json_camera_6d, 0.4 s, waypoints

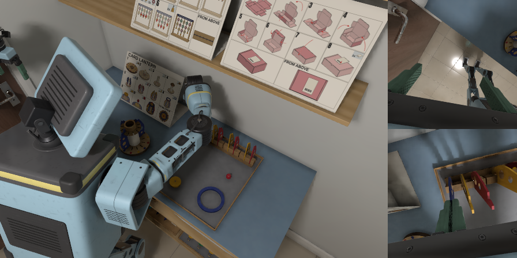R 3 -78 1387, 0 65 76, 81 45 -38, 3. L -748 -228 1104, -1 65 76, 97 20 -16, 110. Base. Camera 1157, 0 -65 -76
{"right": {"position": [0.003, -0.078, 1.387], "rotation": [0.589, -0.615, 0.524, 0.808, 0.449, -0.381], "gripper": 0.003}, "left": {"position": [-0.748, -0.228, 1.104], "rotation": [0.257, -0.735, 0.628, 0.966, 0.204, -0.158], "gripper": 0.110}, "base": [0.000, 0.000, 0.000]}

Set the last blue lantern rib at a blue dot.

{"right": {"position": [0.003, -0.097, 1.364], "rotation": [0.588, -0.616, 0.524, 0.809, 0.449, -0.379], "gripper": 0.000}, "left": {"position": [-0.749, -0.228, 1.104], "rotation": [0.259, -0.736, 0.626, 0.966, 0.198, -0.167], "gripper": 0.110}, "base": [0.000, 0.000, 0.000]}
